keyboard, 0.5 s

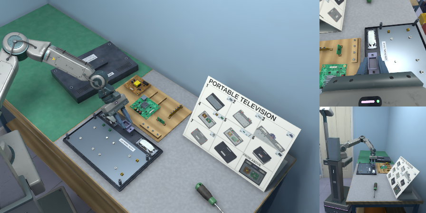R -155 1208 969, 48 77 -43, -67 0 -74, 29. Base. Camera 1286, -1 75 66, 100 1 0

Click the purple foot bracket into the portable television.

> d4 f30 s2 x29
